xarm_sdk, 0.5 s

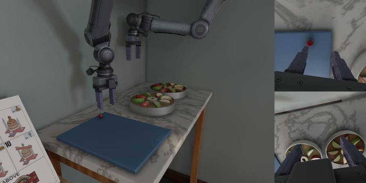R 497 -56 230, 0 0 -100, 0 -100 0, 94. L 414 310 72, 0 0 -100, -23 -97 0, 56. Base. Camera -70 886 351, 48 -83 -29, -87 -50 0
right.set_servo_cartesian([497.1, -56.1, 230.1, -180.0, 0.0, 0.0])
right.set_gripper_position(850)
left.set_servo_cartesian([413.9, 310.4, 72.2, 179.9, 0.2, -13.3])
left.set_gripper_position(505)
base.move(0.0, 0.0, 0.0)

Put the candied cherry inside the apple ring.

right.set_servo_cartesian([497.4, -56.4, 230.4, -180.0, 0.0, 0.0])
left.set_servo_cartesian([427.5, 338.5, 66.4, 180.1, 0.0, -13.3])
